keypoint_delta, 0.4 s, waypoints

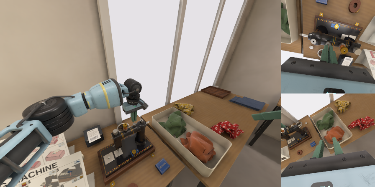R 415 214 251, -16 73 66, 97 1 23, 30. L -39 386 426, 0 100 1, -84 0 -54, 3. Base. Camera 1463, 0 45 89, 100 0 0

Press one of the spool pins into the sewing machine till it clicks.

R500500500 L499498500491500494509500506 B500500500
